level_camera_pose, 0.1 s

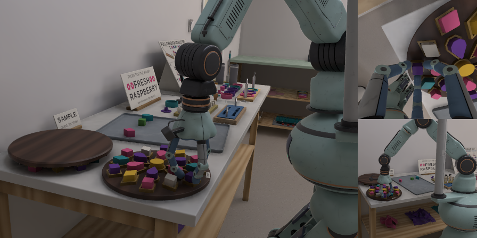R 46 327 712, 1 100 0, -36 0 93, 31, tips 0 -23 146, 20 12 147, -20 12 147. Base. Camera 365, 1 27 96, 100 -5 0
R512582428501600500464500593031t500500500i500500500m500500500 B500500500

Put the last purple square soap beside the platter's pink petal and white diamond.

R512579428501600500464500593031i500499500
